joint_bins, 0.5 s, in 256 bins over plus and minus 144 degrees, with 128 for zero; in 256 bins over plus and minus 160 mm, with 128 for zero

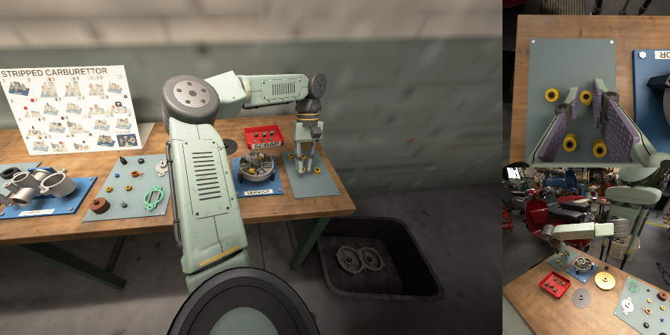R joints -19 114 103 86 43 93 119, 646 -223 42, -41 0 -91, 0 100 0, 19. Torso joints 552. Base. Head -5 46. Camera 235 -7 483, 69 -6 -72, -9 -100 0

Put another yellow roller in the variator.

120 128 117 151 153 118 108 35 129 128 128 128 128 128
